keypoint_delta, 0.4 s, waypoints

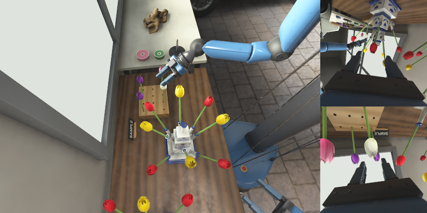R -36 625 498, -77 54 -34, 40 0 -92, 45. L 272 624 9, -64 15 75, -76 4 -65, 67. Base. Camera 1618, -6 87 48, 100 7 0

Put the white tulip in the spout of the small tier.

R503518499499498500499499500 L500500500 B500500500
